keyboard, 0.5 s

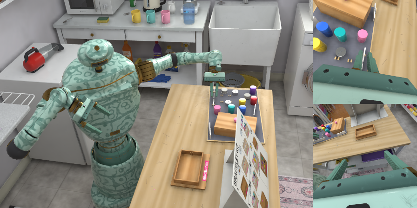R -309 911 1082, 77 62 -15, -21 3 -98, 110. L 230 1080 1461, -10 73 -68, -99 0 16, 14. Base. Camera 2013, -5 61 79, 100 8 0

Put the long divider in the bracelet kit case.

L> a1 f33
